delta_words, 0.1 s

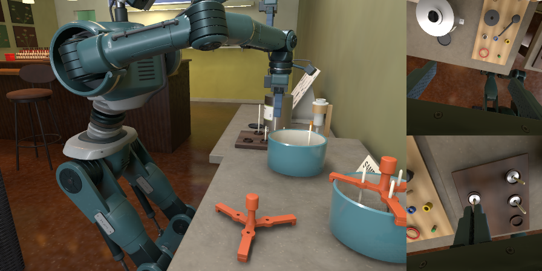R 227 201 848, 0 100 1, -26 1 -96, 3. L 262 -45 1180, 0 100 0, -26 0 -97, 110. Base. Camera 1148, 0 31 95, 100 1 0

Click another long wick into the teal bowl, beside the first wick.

R left 1 up 37 near 14 tipaway 0 close 3 L right 0 B500500500
